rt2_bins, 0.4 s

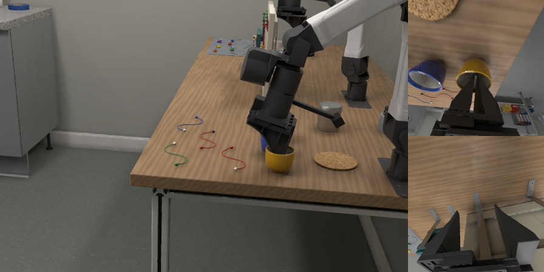R 245 -453 179, 0 4 -100, 2 100 4, 75. L 332 322 35, 22 -5 -97, 14 99 -1, 6. Camera 408 1344 465, 9 -93 -36, -99 -11 4

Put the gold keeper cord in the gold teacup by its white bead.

0 128 128 128 128 128 128 0 128 128 128 128 128 127 183
